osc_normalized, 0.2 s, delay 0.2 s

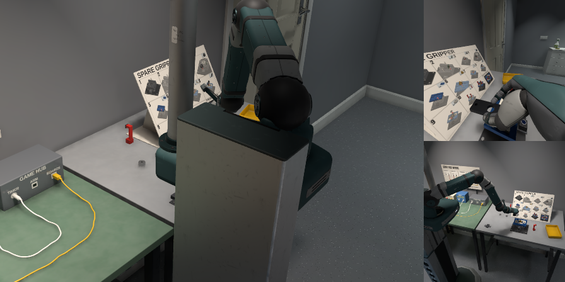R 526 510 174, -3 67 -75, 100 6 2, 13, tips 15 28 124, 15 67 125, 6 45 63. Base. Camera -867 -459 1017, 72 49 -49, 59 -81 6

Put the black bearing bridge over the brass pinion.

[0.112, -0.020, -0.092, 0.000, -0.005, -0.023, 1.00, 0.000, 0.000, 0.000, 0.000, 0.000, 0.000, 0.000, 0.000, 0.000, 0.000, 0.000, 0.000]
